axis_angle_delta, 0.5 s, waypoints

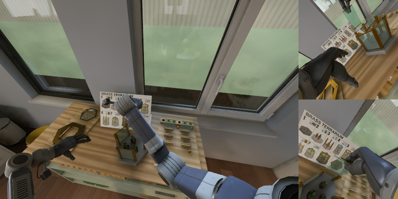R 579 50 310, 13 3 -99, 96 -26 12, 0, tips 15 42 124, 23 53 125, 7 53 125, -10 43 56, -22 41 51. L 446 354 174, 26 -22 -94, -72 60 -34, 96, tips 15 12 123, 21 -106 124, 4 -106 125, -13 -107 122, -28 -104 102. Base. Camera 118 -5 802, 75 -7 -65, -9 -100 0

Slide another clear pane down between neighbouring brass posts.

right position: -0.1 0.0 -1.3; rotation: 0.41 -0.89 0.19 0.1; thumb: 0.7 4.3 -2.9; index: -0.5 -2.2 -1.2; middle: -0.4 -2.4 -1.7; ring: 0.0 0.0 0.0; little: 0.0 0.0 0.0
left position: 0.0 -0.1 0.1; rotation: 1.00 -0.04 0.02 0.1
base: 0.0 0.0 0.0
